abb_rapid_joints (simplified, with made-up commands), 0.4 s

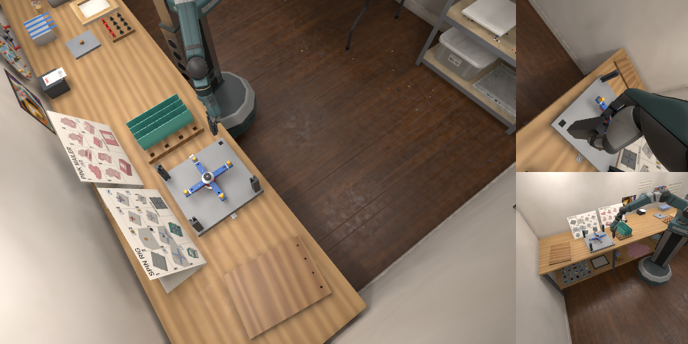R joints 46 58 56 37 -30, 564 -524 1017, -27 -16 -95, 91 -37 -20, 13, tips 16 27 124, 16 65 125, 7 45 62. Torso joints 722. Base. Camera 1223 -987 2100, -30 31 -90, 82 56 -8
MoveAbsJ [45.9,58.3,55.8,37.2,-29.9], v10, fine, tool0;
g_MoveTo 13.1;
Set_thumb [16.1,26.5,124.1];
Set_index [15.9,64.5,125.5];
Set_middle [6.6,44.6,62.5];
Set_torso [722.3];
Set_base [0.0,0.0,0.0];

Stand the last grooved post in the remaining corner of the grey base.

MoveAbsJ [44.8,64.4,53.5,33.0,-30.1], v150, fine, tool0;
g_MoveTo 0.0;
Set_thumb [17.4,39.5,121.0];
Set_index [17.2,51.9,121.7];
Set_middle [6.6,44.7,62.4];
